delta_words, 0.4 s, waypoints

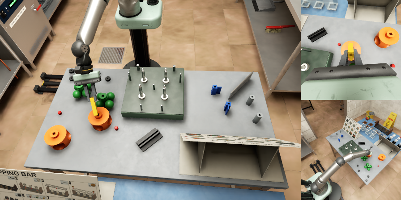R -323 755 547, 10 76 -64, -99 -1 -16, 17. Base. Camera 912, -6 82 57, 100 7 0

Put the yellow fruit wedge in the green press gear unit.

R up 15 tipaway 0 close 9 B500500500
